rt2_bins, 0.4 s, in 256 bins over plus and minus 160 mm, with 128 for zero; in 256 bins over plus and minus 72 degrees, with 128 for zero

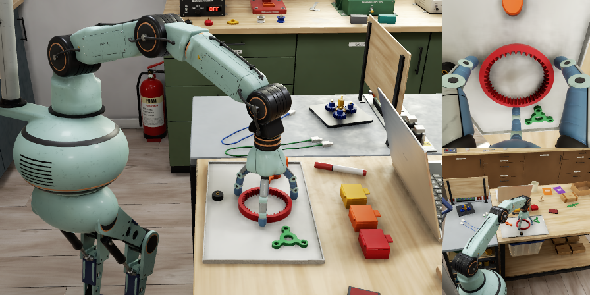R -223 -668 900, -1 0 -100, -23 -97 1, 137, tips 0 -77 147, 66 38 146, -66 38 146. Base. Camera -1219 -1009 1621, 80 36 -48, 41 -91 0

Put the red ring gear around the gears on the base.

0 128 128 127 128 128 128 29 128 132 128 124 125 128 132 126 128 128 128 128
